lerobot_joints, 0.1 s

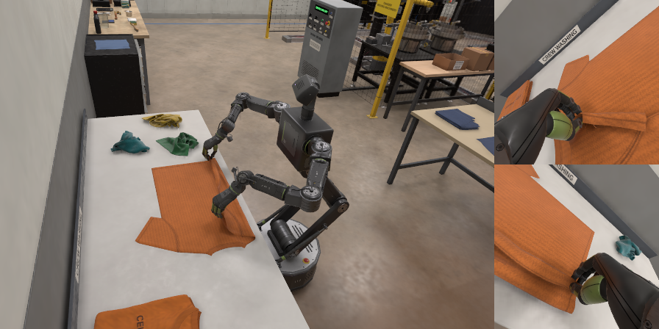R joints 74 66 -87 123 44 -66 66, 461 -253 867, 0 0 -100, 100 0 0, 0, tips 17 45 122, 22 61 126, 4 59 125, -12 53 121, -27 55 109. L joints 80 55 -84 104 55 -66 55, 549 245 906, 0 -1 -100, -100 1 0, 0, tips 18 -46 121, 23 -60 126, 4 -55 124, -13 -53 122, -28 -55 109. Torso joints 381. Base. Camera 910 1334 2001, -32 -75 -58, -94 34 8
{"right_j1.pos": 73.7, "right_j2.pos": 66.2, "right_j3.pos": -86.8, "right_j4.pos": 122.9, "right_j5.pos": 44.3, "right_j6.pos": -65.7, "right_j7.pos": 66.5, "right_grip.pos": 0, "right_thumb_x.pos": 17.2, "right_thumb_y.pos": 45.1, "right_thumb_z.pos": 122.1, "right_index_x.pos": 22.1, "right_index_y.pos": 60.9, "right_index_z.pos": 125.9, "right_middle_x.pos": 4.1, "right_middle_y.pos": 59.1, "right_middle_z.pos": 125.4, "right_ring_x.pos": -12.2, "right_ring_y.pos": 53.0, "right_ring_z.pos": 121.5, "right_little_x.pos": -27.4, "right_little_y.pos": 54.8, "right_little_z.pos": 109.1, "left_j1.pos": 80.0, "left_j2.pos": 55.3, "left_j3.pos": -83.8, "left_j4.pos": 104.0, "left_j5.pos": 54.8, "left_j6.pos": -65.5, "left_j7.pos": 54.6, "left_grip.pos": 0, "left_thumb_x.pos": 17.8, "left_thumb_y.pos": -46.0, "left_thumb_z.pos": 121.3, "left_index_x.pos": 23.0, "left_index_y.pos": -59.8, "left_index_z.pos": 125.7, "left_middle_x.pos": 4.1, "left_middle_y.pos": -55.4, "left_middle_z.pos": 123.9, "left_ring_x.pos": -12.6, "left_ring_y.pos": -52.9, "left_ring_z.pos": 121.6, "left_little_x.pos": -28.0, "left_little_y.pos": -55.2, "left_little_z.pos": 109.2, "t1.pos": 380.6, "forward.pos": 0.0, "left.pos": 0.0, "turn_left.pos": 0.0}

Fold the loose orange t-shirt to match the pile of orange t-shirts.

{"right_j1.pos": 73.0, "right_j2.pos": 65.3, "right_j3.pos": -87.0, "right_j4.pos": 121.0, "right_j5.pos": 43.6, "right_j6.pos": -64.6, "right_j7.pos": 66.3, "right_grip.pos": 0, "right_thumb_x.pos": 19.0, "right_thumb_y.pos": 70.1, "right_thumb_z.pos": 108.9, "right_index_x.pos": 19.6, "right_index_y.pos": 40.8, "right_index_z.pos": 117.6, "right_middle_x.pos": 4.6, "right_middle_y.pos": 50.2, "right_middle_z.pos": 121.5, "right_ring_x.pos": -12.2, "right_ring_y.pos": 53.0, "right_ring_z.pos": 121.5, "right_little_x.pos": -27.3, "right_little_y.pos": 54.7, "right_little_z.pos": 109.1, "left_j1.pos": 77.5, "left_j2.pos": 52.7, "left_j3.pos": -84.2, "left_j4.pos": 99.2, "left_j5.pos": 52.6, "left_j6.pos": -62.2, "left_j7.pos": 54.0, "left_grip.pos": 0, "left_thumb_x.pos": 19.5, "left_thumb_y.pos": -68.6, "left_thumb_z.pos": 109.2, "left_index_x.pos": 19.9, "left_index_y.pos": -40.6, "left_index_z.pos": 117.4, "left_middle_x.pos": 4.3, "left_middle_y.pos": -50.5, "left_middle_z.pos": 121.2, "left_ring_x.pos": -12.6, "left_ring_y.pos": -53.8, "left_ring_z.pos": 121.6, "left_little_x.pos": -28.0, "left_little_y.pos": -55.1, "left_little_z.pos": 109.2, "t1.pos": 381.1, "forward.pos": 0.0, "left.pos": 0.0, "turn_left.pos": 0.0}
